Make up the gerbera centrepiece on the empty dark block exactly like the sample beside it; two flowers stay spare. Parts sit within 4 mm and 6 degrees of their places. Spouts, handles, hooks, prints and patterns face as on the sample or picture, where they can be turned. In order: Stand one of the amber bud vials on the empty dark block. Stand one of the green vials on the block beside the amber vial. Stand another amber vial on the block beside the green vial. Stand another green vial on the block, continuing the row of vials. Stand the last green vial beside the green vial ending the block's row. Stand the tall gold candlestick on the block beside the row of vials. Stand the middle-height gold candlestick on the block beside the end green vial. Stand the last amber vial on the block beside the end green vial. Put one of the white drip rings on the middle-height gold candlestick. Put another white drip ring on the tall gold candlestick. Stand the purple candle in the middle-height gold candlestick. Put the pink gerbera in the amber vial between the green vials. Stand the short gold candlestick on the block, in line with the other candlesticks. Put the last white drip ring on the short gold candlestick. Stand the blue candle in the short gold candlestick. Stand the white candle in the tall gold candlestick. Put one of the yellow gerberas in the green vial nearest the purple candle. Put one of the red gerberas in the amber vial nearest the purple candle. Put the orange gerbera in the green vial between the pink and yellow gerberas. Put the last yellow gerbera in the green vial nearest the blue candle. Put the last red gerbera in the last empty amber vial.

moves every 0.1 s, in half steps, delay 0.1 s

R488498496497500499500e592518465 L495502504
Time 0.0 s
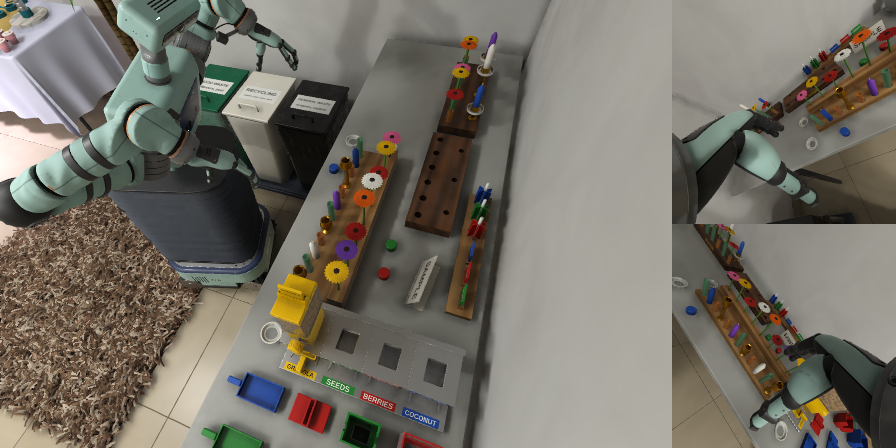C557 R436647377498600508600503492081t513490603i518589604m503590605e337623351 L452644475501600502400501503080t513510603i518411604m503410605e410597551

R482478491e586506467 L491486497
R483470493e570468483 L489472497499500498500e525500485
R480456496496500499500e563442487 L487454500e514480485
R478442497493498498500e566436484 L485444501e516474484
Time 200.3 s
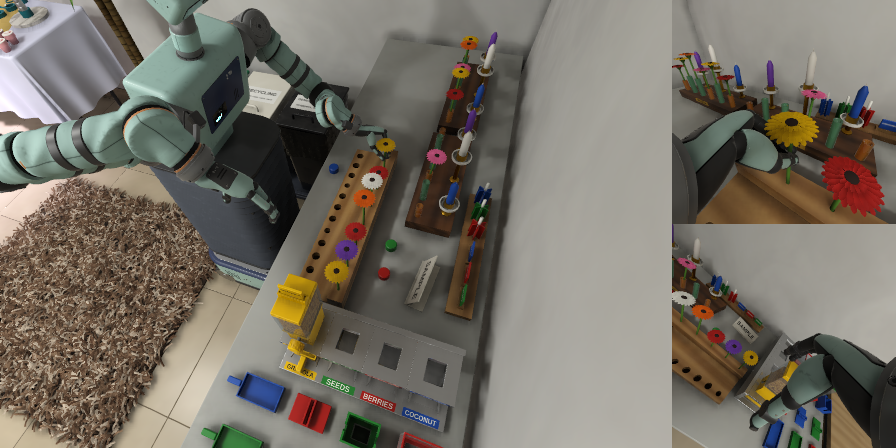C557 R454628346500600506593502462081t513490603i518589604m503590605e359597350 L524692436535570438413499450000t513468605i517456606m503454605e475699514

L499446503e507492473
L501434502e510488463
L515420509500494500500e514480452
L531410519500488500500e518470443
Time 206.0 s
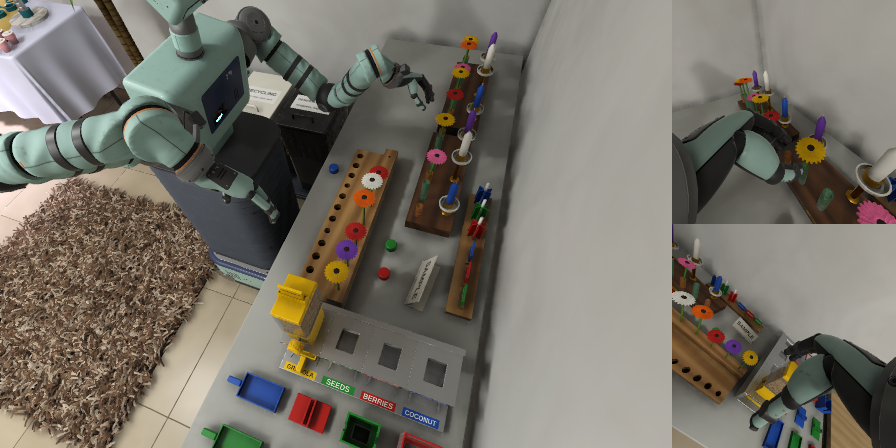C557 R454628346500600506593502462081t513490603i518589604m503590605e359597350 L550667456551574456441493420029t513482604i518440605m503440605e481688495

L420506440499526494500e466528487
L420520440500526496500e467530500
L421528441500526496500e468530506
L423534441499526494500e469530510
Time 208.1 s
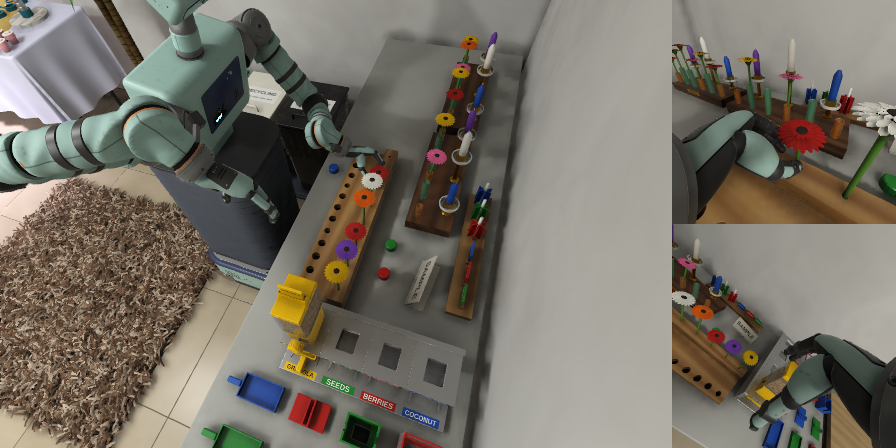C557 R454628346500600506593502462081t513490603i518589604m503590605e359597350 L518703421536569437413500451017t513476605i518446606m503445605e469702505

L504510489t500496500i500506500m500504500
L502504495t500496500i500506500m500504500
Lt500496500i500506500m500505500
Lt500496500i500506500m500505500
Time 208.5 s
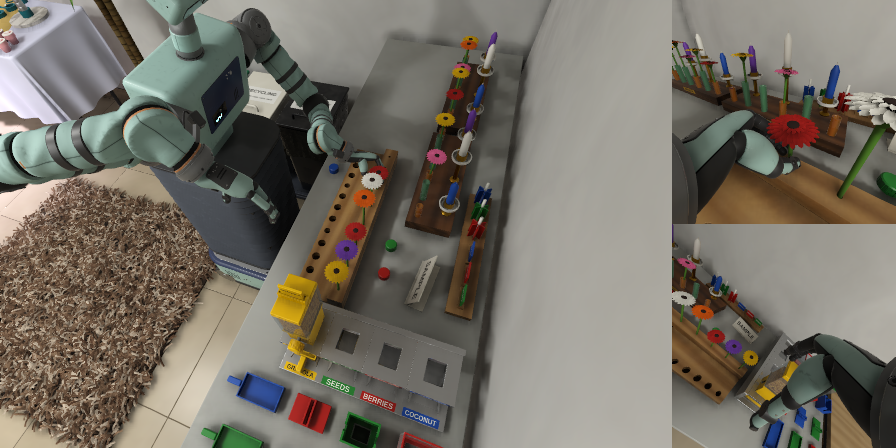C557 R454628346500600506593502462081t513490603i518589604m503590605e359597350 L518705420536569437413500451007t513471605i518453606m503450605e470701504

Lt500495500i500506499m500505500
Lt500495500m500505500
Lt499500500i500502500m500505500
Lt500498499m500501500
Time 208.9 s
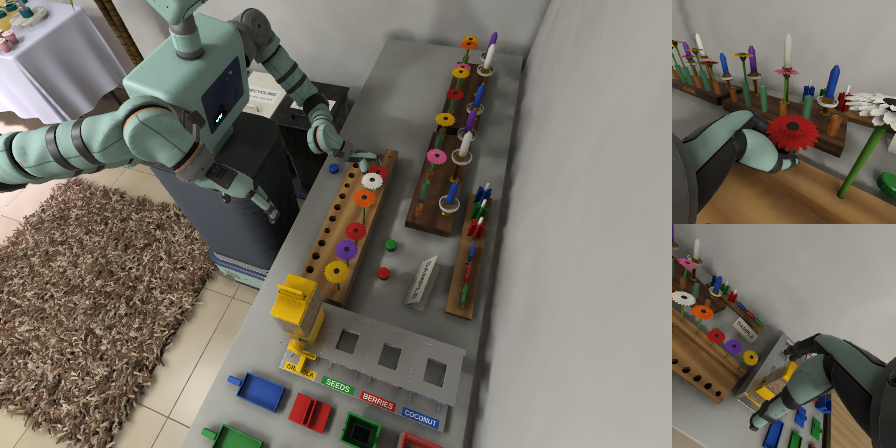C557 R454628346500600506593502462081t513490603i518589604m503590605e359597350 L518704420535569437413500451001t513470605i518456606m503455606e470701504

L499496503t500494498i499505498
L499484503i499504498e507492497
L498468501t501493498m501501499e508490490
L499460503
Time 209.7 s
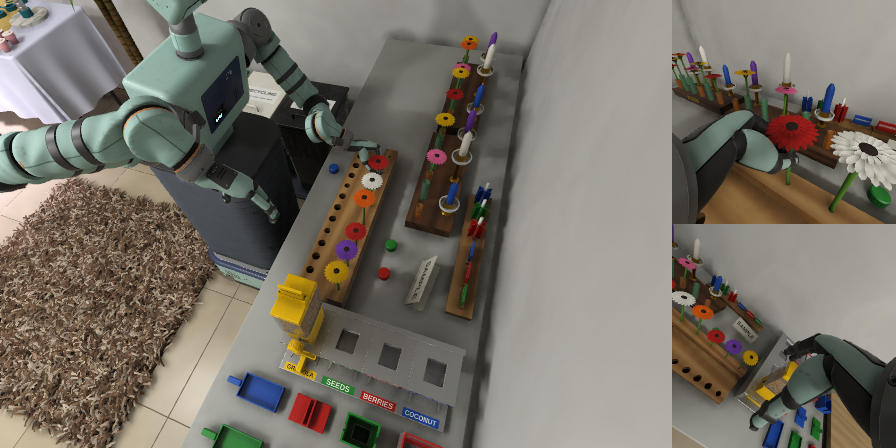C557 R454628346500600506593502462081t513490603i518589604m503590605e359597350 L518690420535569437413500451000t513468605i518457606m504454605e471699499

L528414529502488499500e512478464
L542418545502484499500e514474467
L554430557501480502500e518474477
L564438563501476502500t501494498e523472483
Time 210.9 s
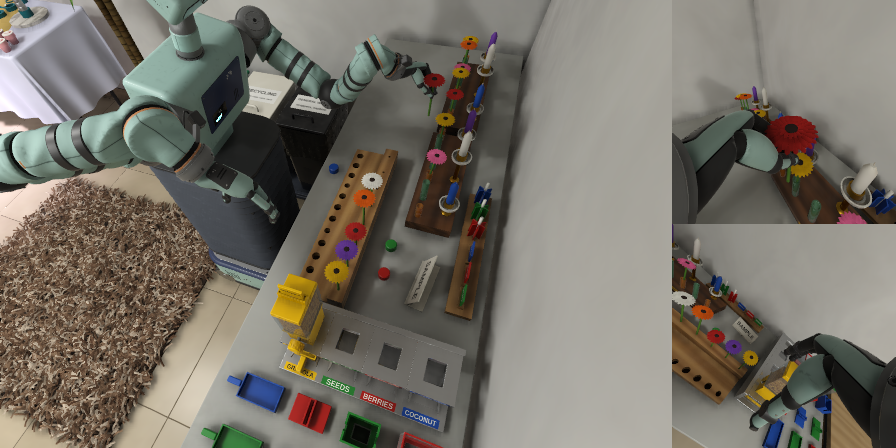C557 R454628346500600506593502462081t513490603i518589604m503590605e359597350 L560656459557574464448499414000t513468605i518457606m504454605e488678493

L568530568503474501500e525482541
L556558556502478499500e513500544
L541580543502484499500
L526584528500490500500
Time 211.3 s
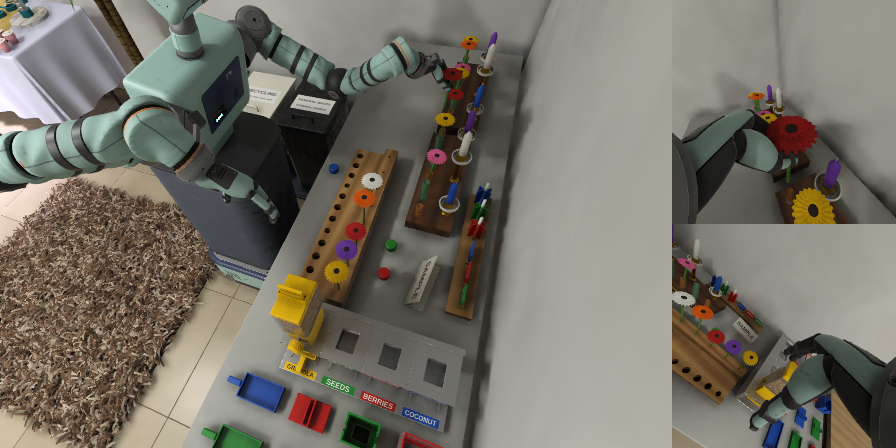C557 R454628346500600506593502462081t513490603i518589604m503590605e359597350 L572668471562575475463500407000t513468605i518457606m504454605e491678502

L511576515
L503558507
L500538504e496510515
L499518503500498500500e500502509
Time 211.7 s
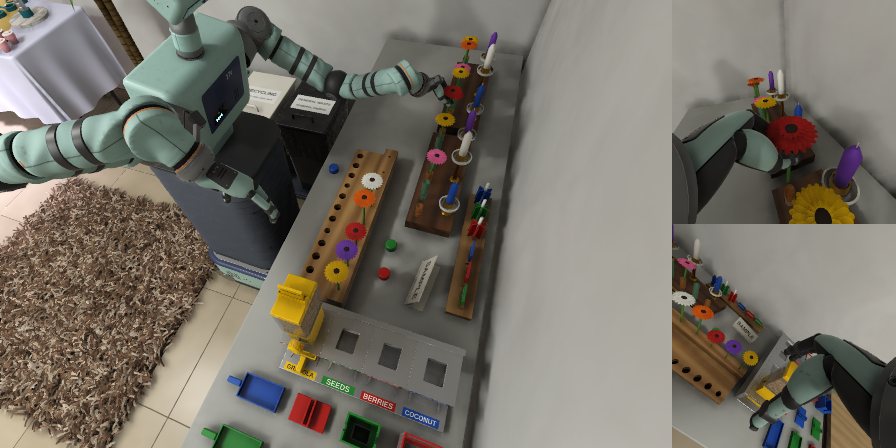C557 R454628346500600506593502462081t513490603i518589604m503590605e359597350 L574683473562575476465500406000t513468605i518457606m504454605e489682506

hold
L498498501500500500500
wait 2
L497496503
L497496503498500501500
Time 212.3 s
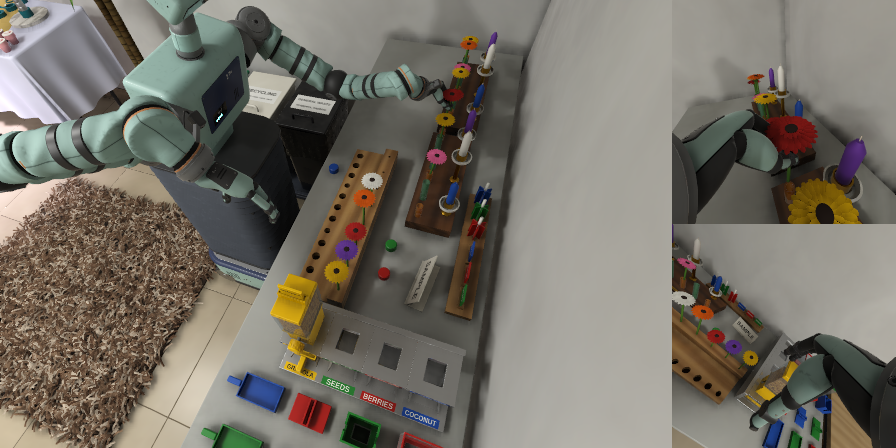C557 R454628346500600506593502462081t513490603i518589604m503590605e359597350 L574683473562575477465500406000t513468605i518457606m504454605e489683506

L500500504495500502500
L502500504491500504500
L501500506491500504500
L500508504492500501500
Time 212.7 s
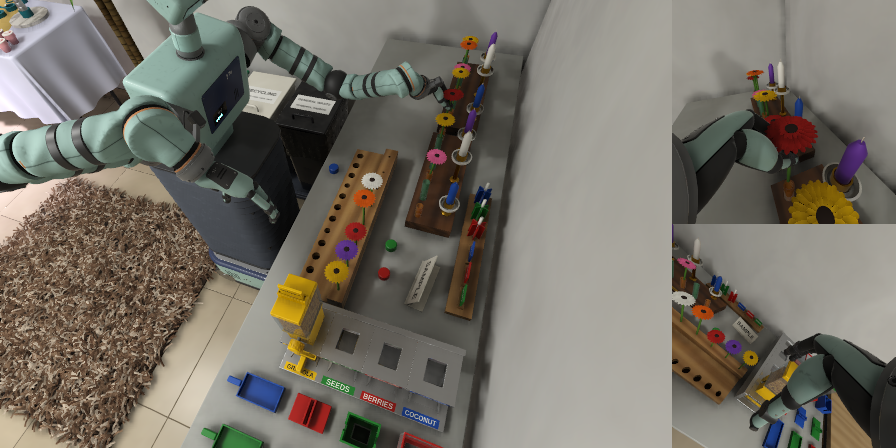C557 R454628346500600506593502462081t513490603i518589604m503590605e359597350 L575683473560575473465494406000t513468605i518457606m504454605e489683506

L500522504
L497534503500500500500
L497542503
L499546503
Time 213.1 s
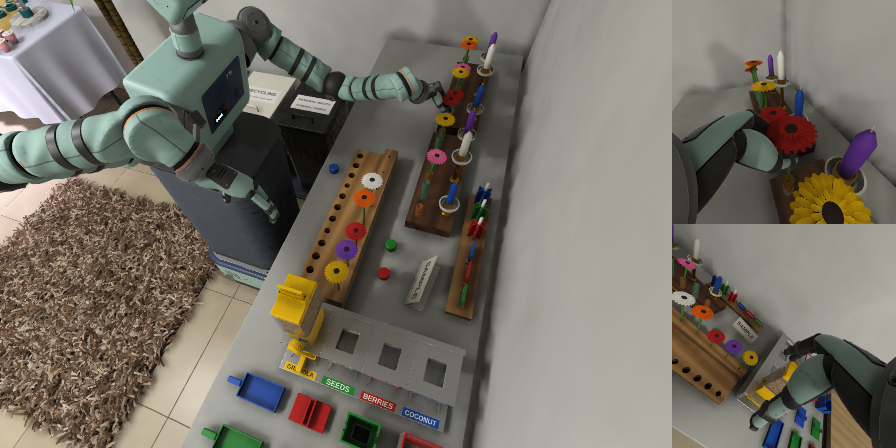C557 R454628346500600506593502462081t513490603i518589604m503590605e359597350 L575691473560575472465493406000t513468605i518457606m504454605e487685508

L499548503e495508513
L498540501
L499530503
L497518503
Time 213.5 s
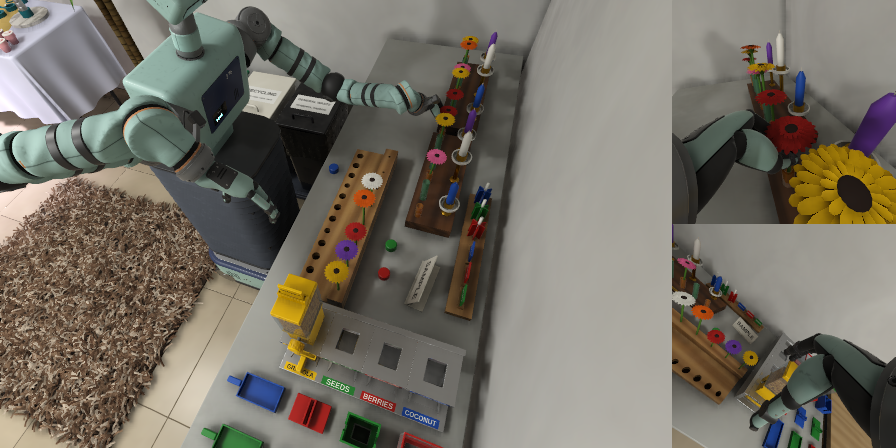C557 R454628346500600506593502462081t513490603i518589604m503590605e359597350 L575700473560575472465493406000t513468605i518457606m504454605e486687510

hold
L498498501
hold
hold
hold
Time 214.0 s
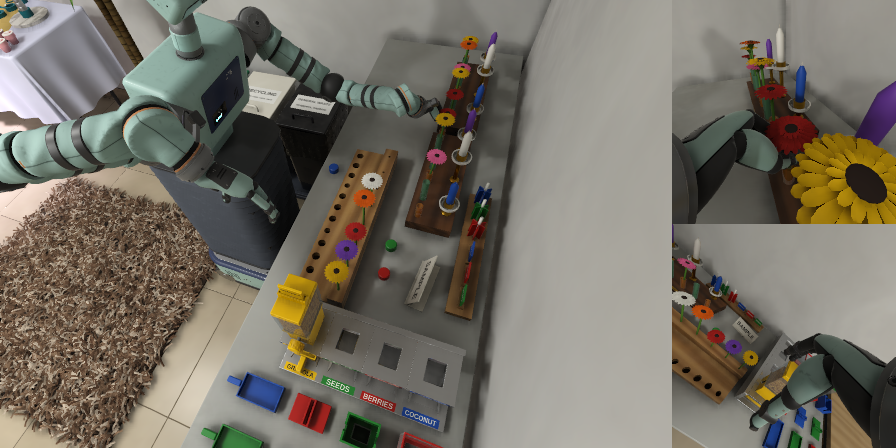C557 R454628346500600506593502462081t513490603i518589604m503590605e359597350 L575701473560575472465493406000t513468605i518457606m504454605e486688510

Lt501501500i500499500m500498500
Lt502501500
Lt502501500i500499500
Lt502501500i500499500m501498500
Lt501501500i500499500
Lt500501500i500499500
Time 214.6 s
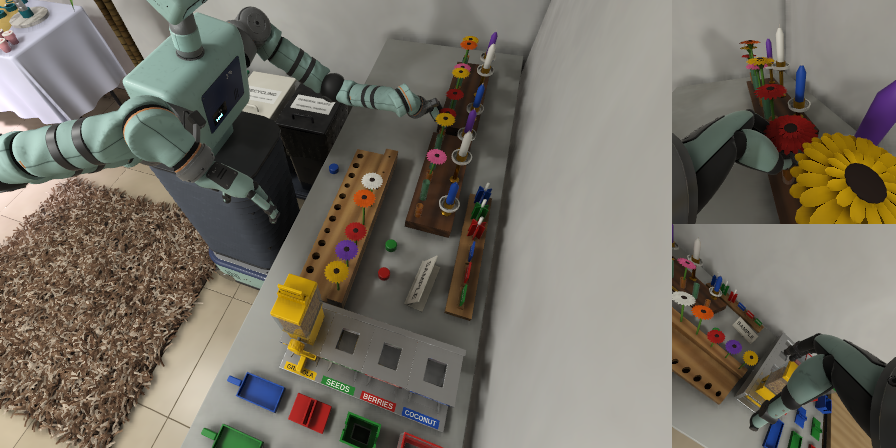C557 R454628346500600506593502462081t513490603i518589604m503590605e359597350 L575701473560575472465493407003t515470605i518455606m505451605e486688510

Lt499502500i500499500m499498500
Li500499500m499498500
Lt499502500i500499500
Lt499502500i500499500m500498500
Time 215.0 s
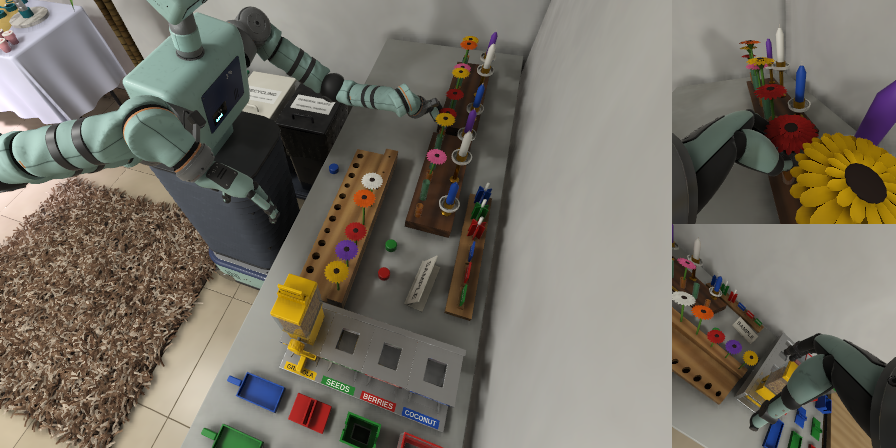C557 R454628346500600506593502462081t513490603i518589604m503590605e359597350 L575701473560575472465493407006t515471605i518454606m504450605e486688510

Lt499503500i500499500
Lt499503500i500499500
Lt499500500i500494500
L499498503499502498500t499505500i500489500m500494501
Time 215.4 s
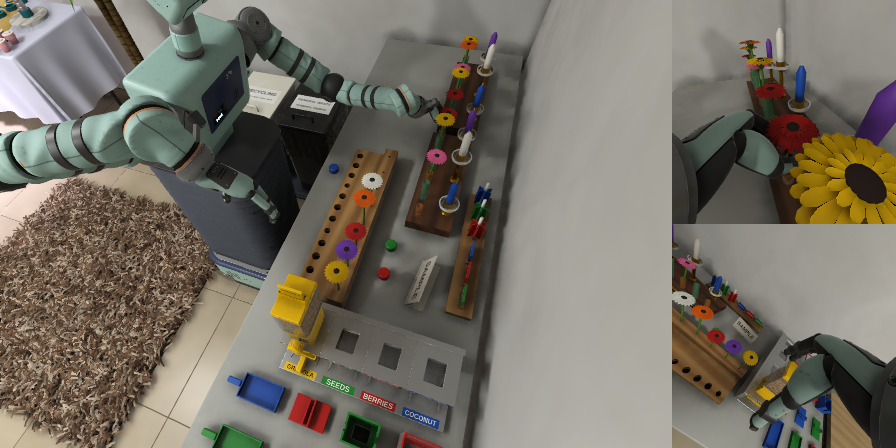C557 R454628346500600506593502462081t513490603i518589604m503590605e359597350 L575701473560575472465493407011t514474605i518452606m504448605e486688510

L499498503500504496500t499507500i500488500m499492500
L497496503502504495500i500491500
L496496502502504495500
L498498501502504495500
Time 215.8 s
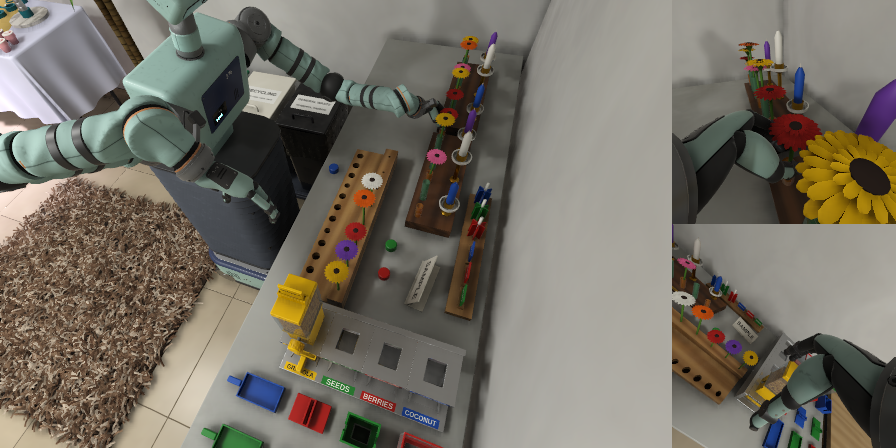C557 R454628346500600506593502462081t513490603i518589604m503590605e359597350 L575701473562573471462495408028t512481605i518440606m503440605e485689512

L499498503502504495500
L497496503502504495500
L497496503502504495500
L495494502502504495500
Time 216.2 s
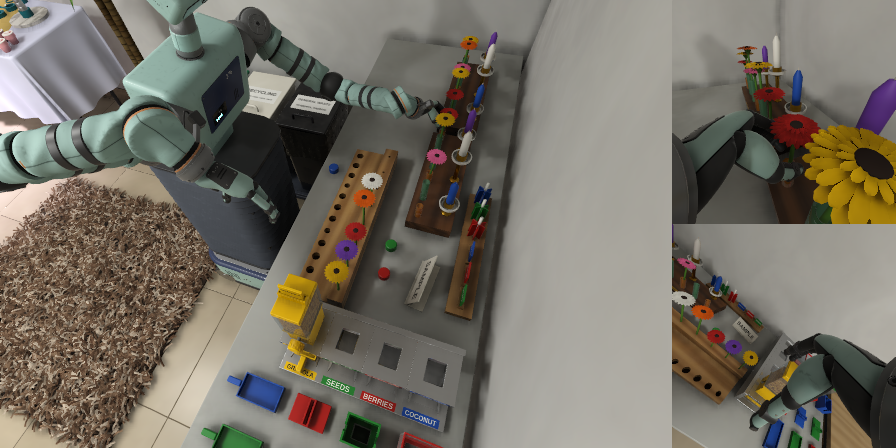C557 R454628346500600506593502462081t513490603i518589604m503590605e359597350 L575701473564571470459498409028t512481605i518440606m503440605e485689514

L491492504502504495500
L488488508e490512502
L486484508e489514494
L486482508e489510496
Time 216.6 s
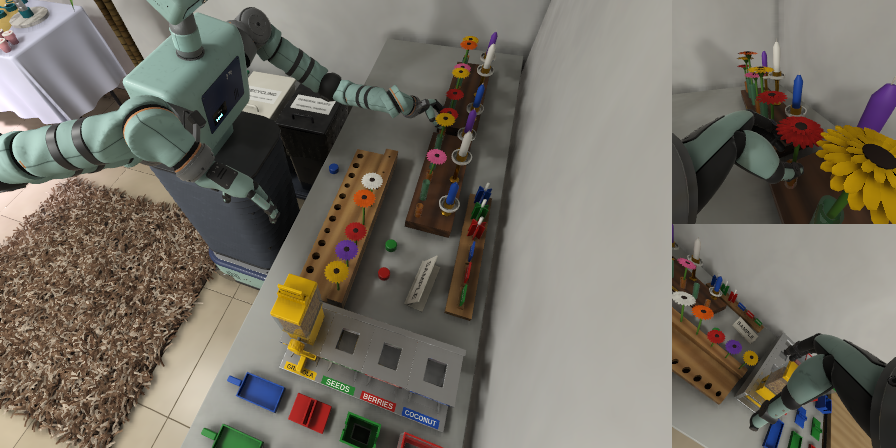C557 R454628346500600506593502462081t513490603i518589604m503590605e359597350 L572699474565570470458500409028t512481605i518440606m503440605e483692515

L485484507e494506501
L485484507
L486486508
L492490506
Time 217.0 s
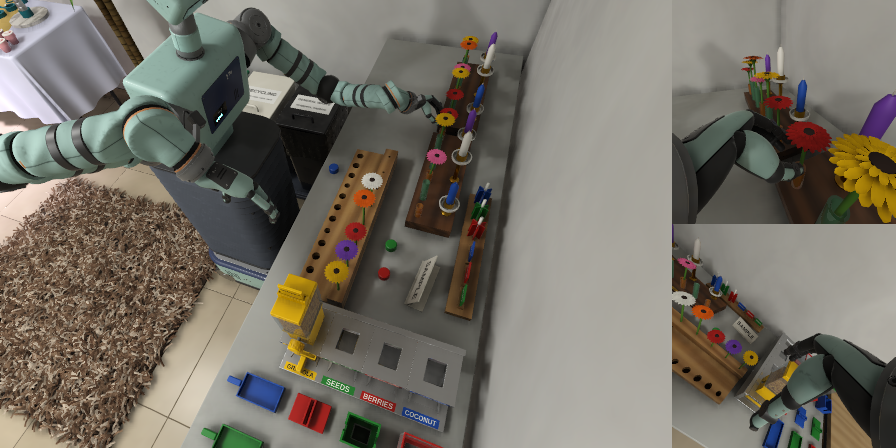C557 R454628346500600506593502462081t513490603i518589604m503590605e359597350 L569696476565570470458500409028t512481605i518440606m503440605e481693516

hold
hold
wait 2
L487484506
L478468510
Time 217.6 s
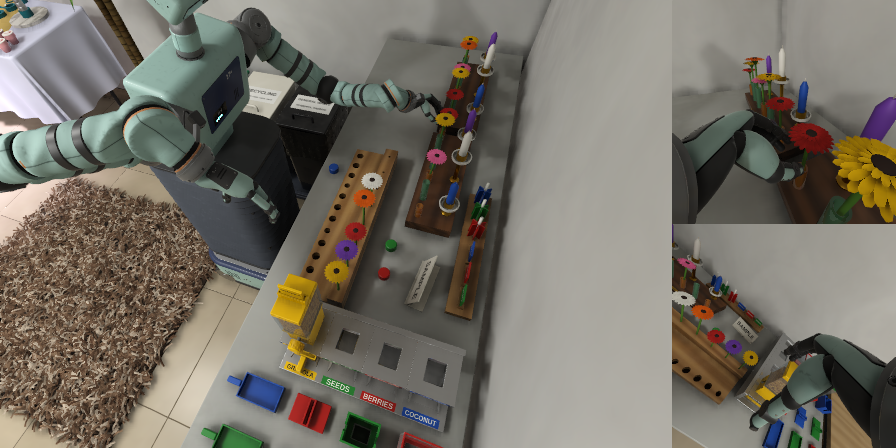C557 R454628346500600506593502462081t513490603i518589604m503590605e359597350 L569696476565570470458500409028t512481605i518440606m503440605e480694516

L481448511
L488432508
L496434502e517480484
L503448501
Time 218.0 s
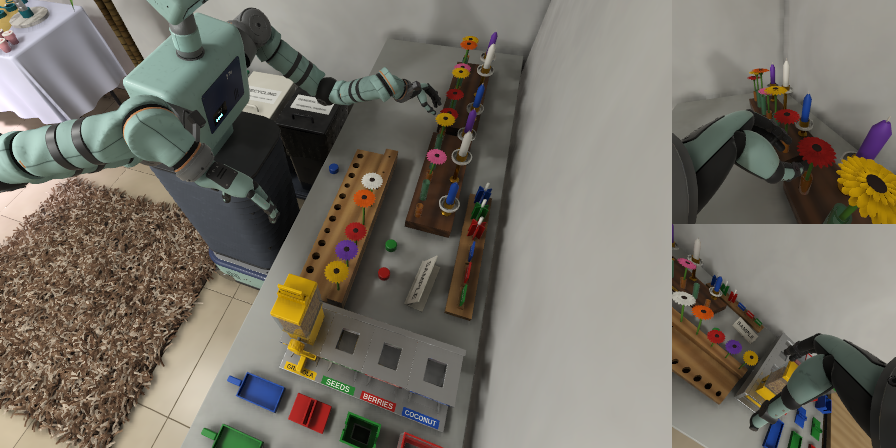C557 R454628346500600506593502462081t513490603i518589604m503590605e359597350 L566683477565570469458500409028t512481605i518440606m503440605e482692513

L503470501
hold
L499496503
hold
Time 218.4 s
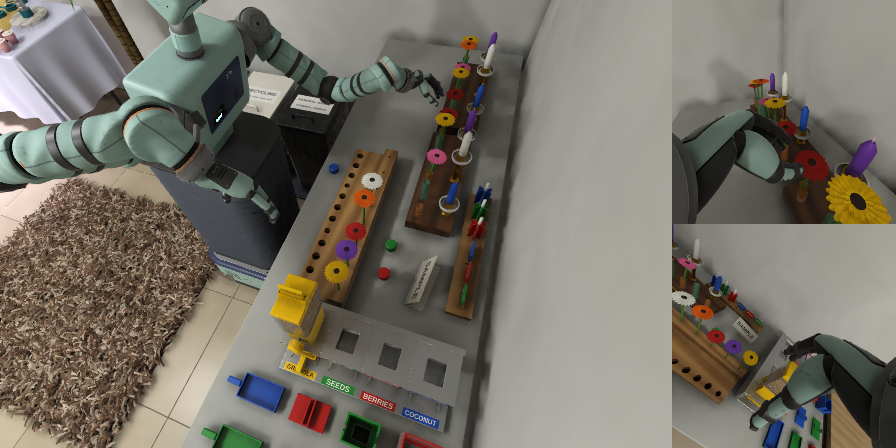C557 R454628346500600506593502462081t513490603i518589604m503590605e359597350 L566679477565570470458500409028t512481605i518440606m503440605e483691511

B501501500
B506508501
B514520503
B521530504
B523532504
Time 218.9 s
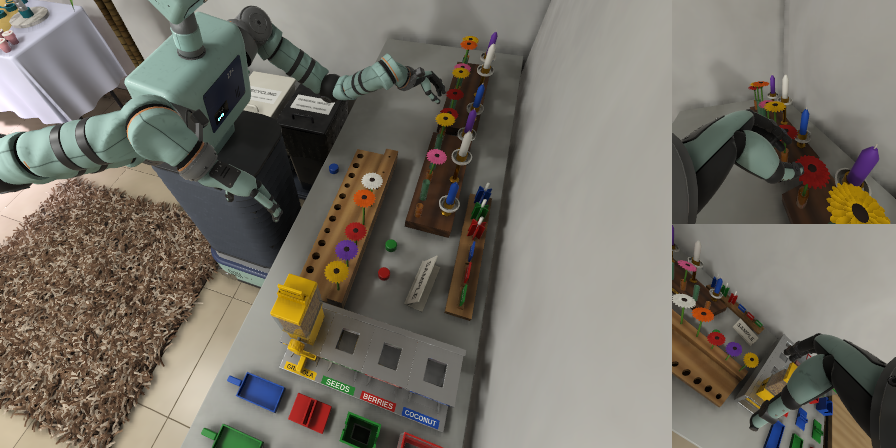C557 R459628349501600506593502463081t513490603i518589604m503590605e368597355 L571678481566569470458500409028t512481605i518440606m503440605e491691518

B519525503
B509512502
hold
hold
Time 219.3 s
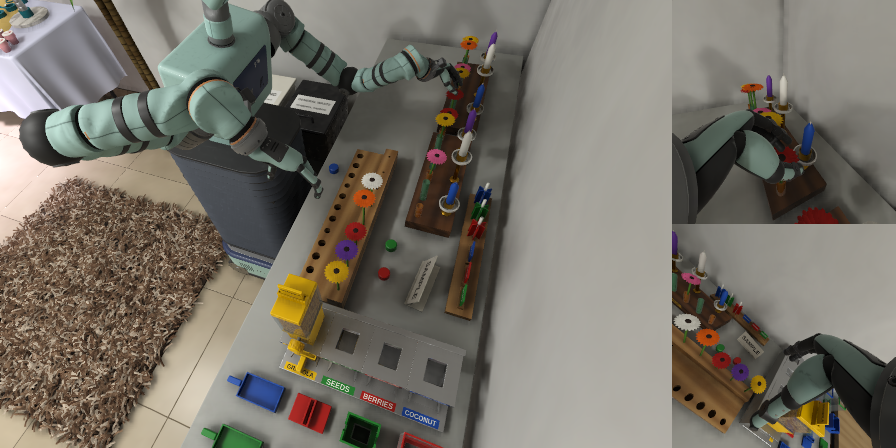C557 R474628359499600505593503463081t513490603i518589604m503590605e375597360 L583681491565570470459499409028t512481605i518440606m503440605e497691522

hold
hold
hold
hold
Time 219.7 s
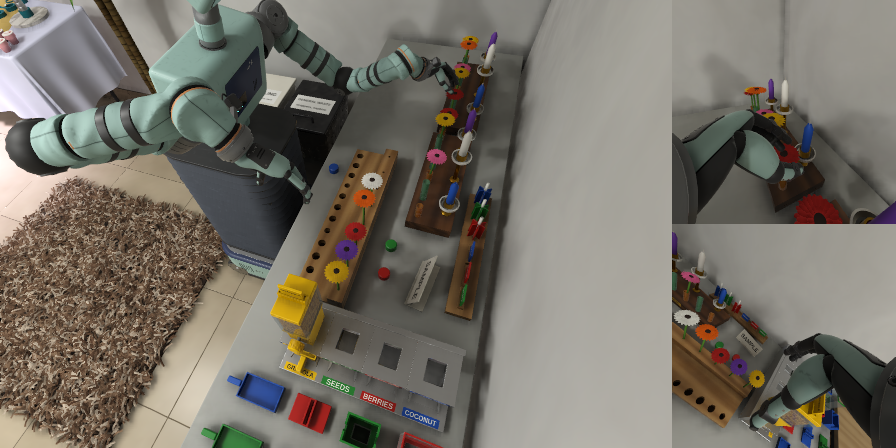C557 R470628356500600506593502463081t513490603i518589604m503590605e376597359 L580679489565570471459500409028t512481605i518440606m503440605e497691522

hold
hold
hold
R508514509507502497500t500502501i500498501m500498500
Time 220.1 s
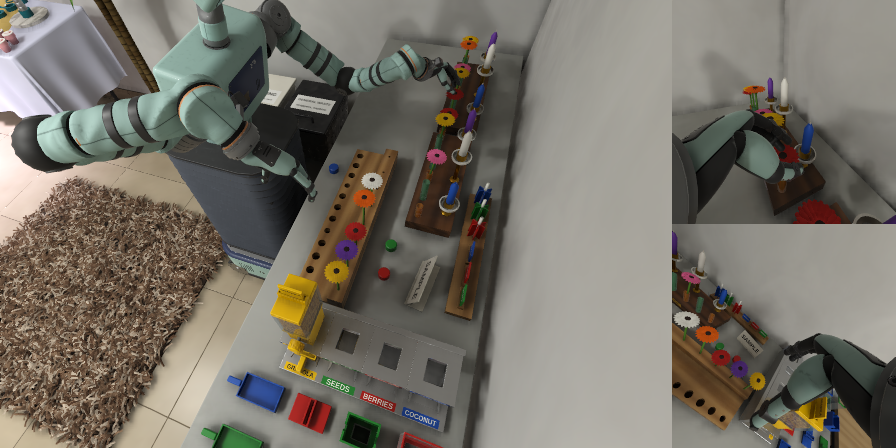C557 R470628356500600506593502463081t513490603i518589604m503590605e375597359 L580679489565570471459500409028t512481605i518440606m503440605e497691522

R524534520516504491500t500507501i500493501m500492500
R538552527523506488500t500511501i500489501m500488500
R542564532529506485500t500512500i500488500m500488500
R545568533531506482500t500512500i500489500m500488500
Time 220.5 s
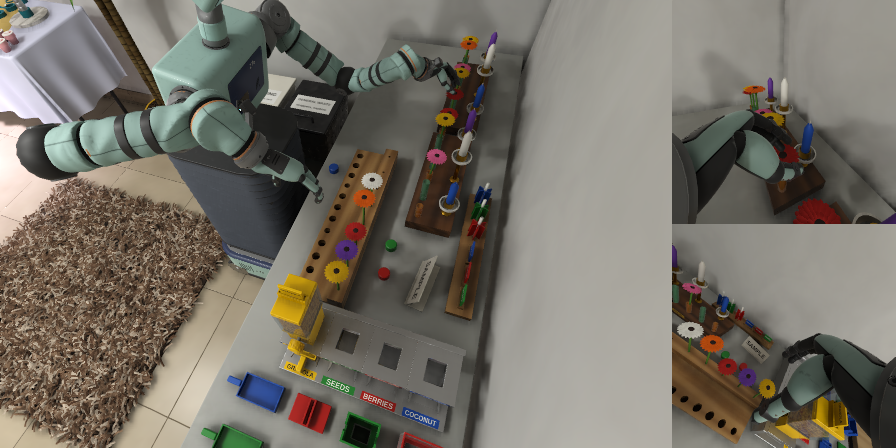C557 R477637361507598519592501460069t513498605i518579606m503580605e379602354 L581679489565570471459500409028t512481605i518440606m503440605e497691522

R546570535531508482500t500512500i500489500m500488500
R546572537531508482500t500514500i500488500m500488500
R548574536531508482500t500511500i500489500m500489500
R548576536533508481500t500510499i500495499m500497499
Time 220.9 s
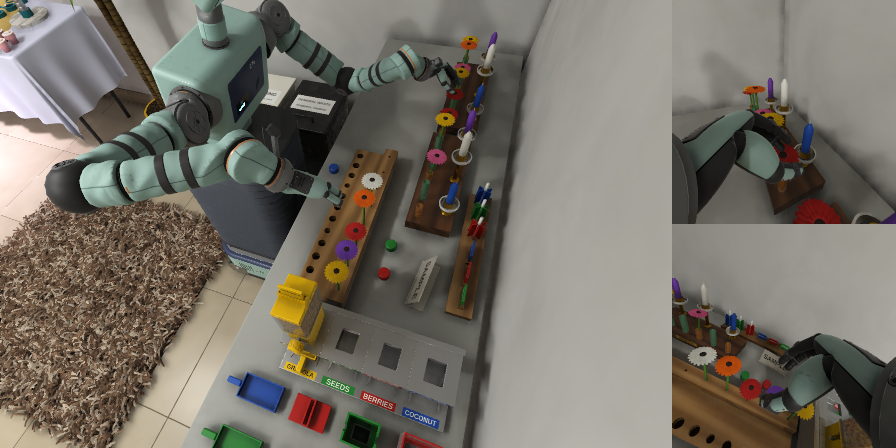C557 R490656370522587543589500455036t513515605i518564606m503564605e386620345 L581679489565570471459500409028t512481605i518440606m503440605e497691522

R546578537531508482500t500499500i500498500m500499500
R544584535530506485500t500499500i500499500m500499500
R540586533527506486500t501513497i500489498m500494499
R526582526516504491500t500501500i500499500m500498500
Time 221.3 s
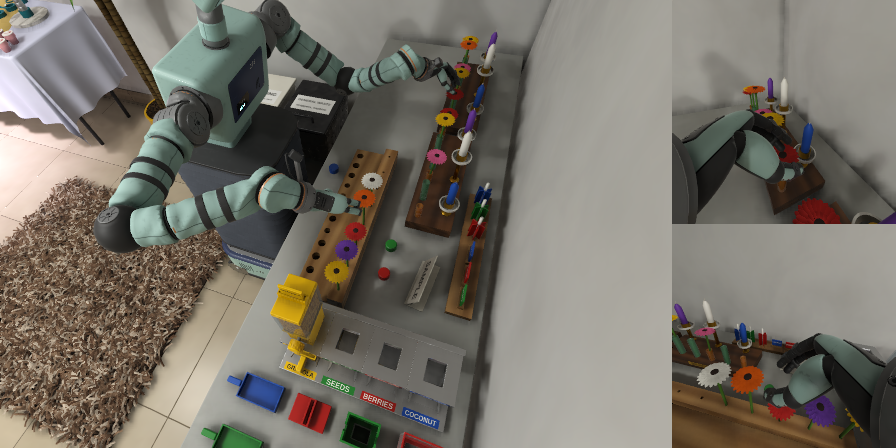C557 R500674377534572561587500450028t513519604i518559605m504561605e393644341 L581679489565570471459500409028t512481605i518440606m503440605e497691522

R512574519505502496500t500507499i500496499m500497499
R507552517t499495501i500505501m500501501
R507530517t500496501
R506512513i500503501
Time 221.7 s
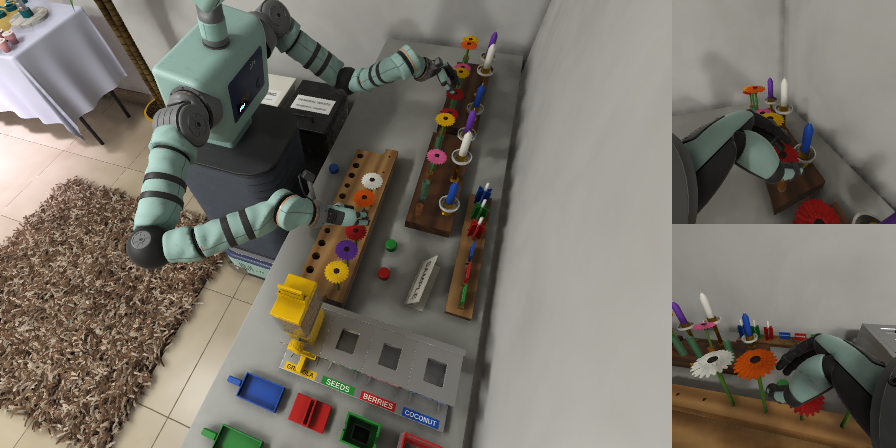C557 R503686381536570562586500450025t513522604i518558605m504560605e396656343 L581679489565570471459500409028t512481605i518440606m503440605e497691522

hold
hold
hold
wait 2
R497494503
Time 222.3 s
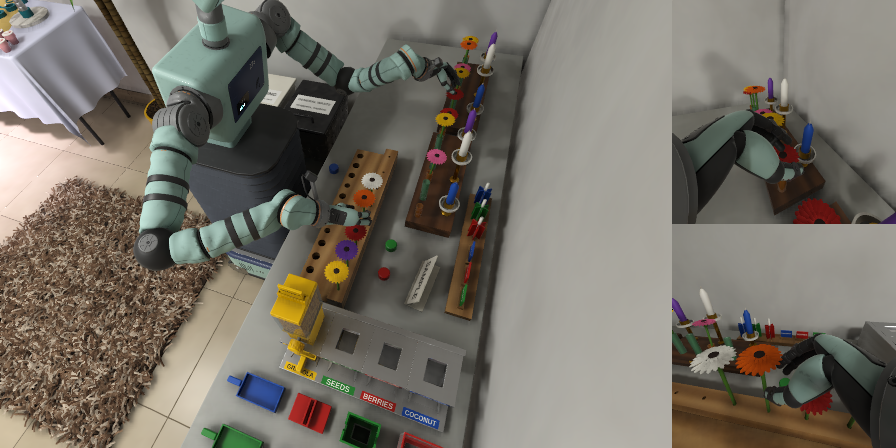C557 R503687382536570562586500450029t513519605i518560606m503560606e397657343 L581679489565570471459500409028t512481605i518440606m503440605e497691522

hold
hold
hold
R504504509503500501500t500506500i500494500m500494500
R509512516
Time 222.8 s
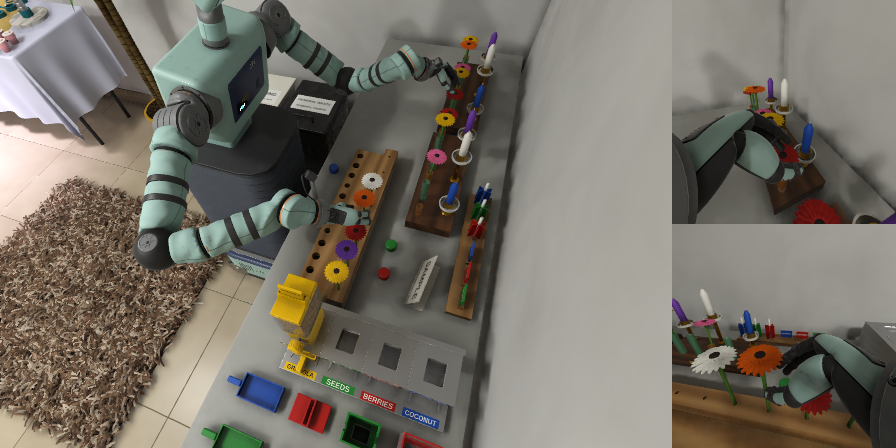C557 R504687382536569563586501450027t513520605i518559606m504559606e397658343 L581679489565570471459500409028t512481605i518440606m503440605e497691522

R510514518t500506500i500494500m500494500
R507514517t500505500i500494500m500494500
R507512517t500505500i500494500m500494500
R506510515t500505500i500493500m500494500
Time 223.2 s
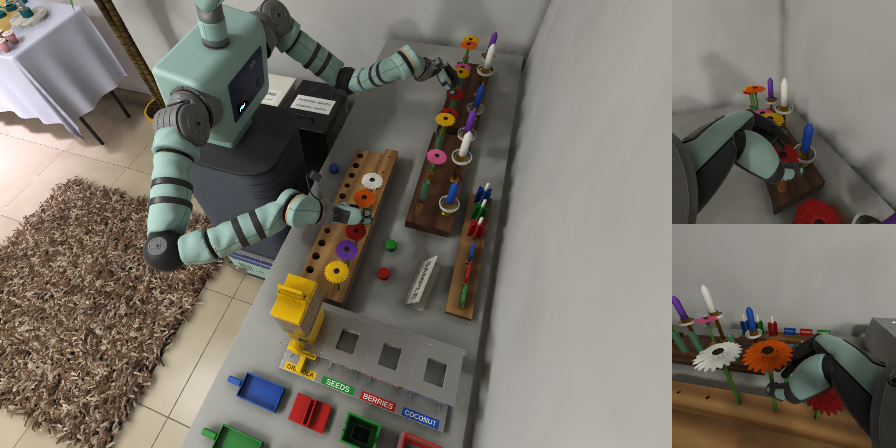C557 R506691386536569563586501450012t513527605i518551606m504551606e400663344 L581679489565570471459500409028t512481605i518440606m503440605e497691522

R502506510t500505500i500493500m500494500
R500500504t500505500i500493500m500494500
Rt500505500m500494499
Rt500502499m500499499
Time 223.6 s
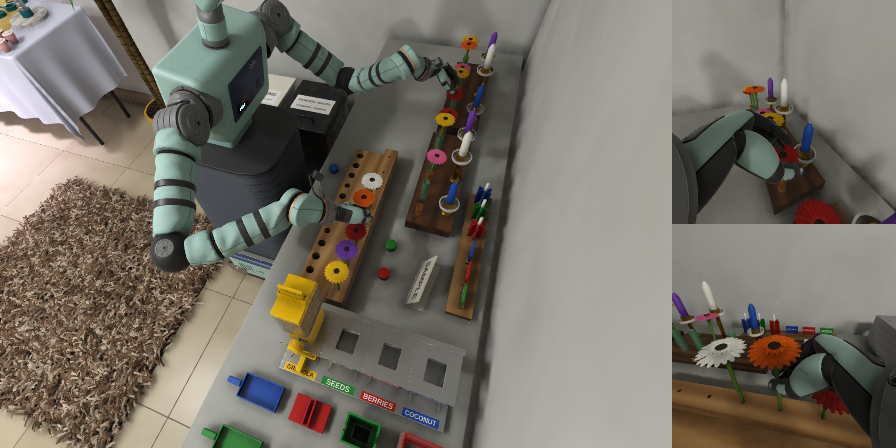C557 R507692387536569563586501450002t513531605i518545606m503545606e401664345 L581679489565570471459500409028t512481605i518440606m503440605e497691522

Rt500506498i499495498m500499499
R499494503t500507497i500497498
R499482503t500506498i500498499m500499499
R498470501
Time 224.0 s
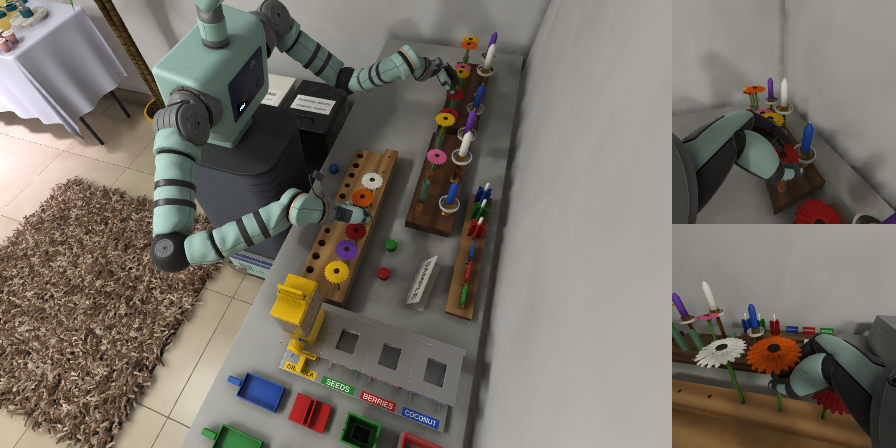C557 R507691387536569563586501450001t513530605i518542605m503544605e401663344 L581679489565570471459500409028t512481605i518440606m503440605e497691522

R498462501
R498456501
R499446503
R497436503
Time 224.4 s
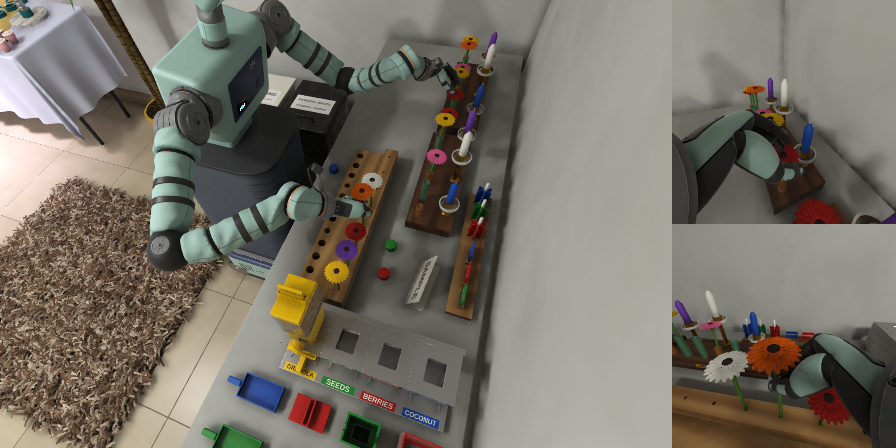C557 R507683386536569563586501450001t513530605i518542605m503544604e402658343 L581679489565570471459500409028t512481605i518440606m503440605e497691522

R498418501
R499402503t501506498i500501500
R504394509
R511394515
